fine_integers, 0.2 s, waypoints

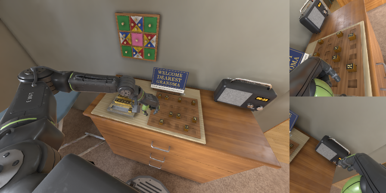R 436 -307 353, 0 0 -100, 100 0 0, 96, tips 15 -12 123, 21 106 124, 4 106 125, -13 107 122, -28 104 102. L 411 134 78, 0 1 -100, -60 80 1, 16, tips 15 -25 124, 15 -69 126, 6 -43 74, -10 -40 66, -21 -39 60. Base. Head 24 45. Camera 96 32 533, 65 28 -71, 40 -92 0
43612,-30665,35286,-22196,-22193,11,9600,1493,-1202,12307,2112,10564,12424,394,10632,12533,-1255,10667,12163,-2815,10435,10223,41051,13448,7796,-9983,29755,199,1625,1513,-2496,12405,1540,-6920,12570,608,-4321,7405,-987,-3997,6594,-2107,-3871,5985,0,0,0,4103,7844

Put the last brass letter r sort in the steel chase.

43607,-30641,35259,-22202,-22196,4,9600,1492,-1200,12307,2112,10562,12425,393,10631,12533,-1256,10666,12164,-2815,10434,10224,41169,8529,7744,-20725,23604,-75,1665,1538,-2542,12406,1523,-6952,12562,602,-4336,7431,-992,-4001,6569,-2080,-3863,5991,15,-6,2,4095,7840
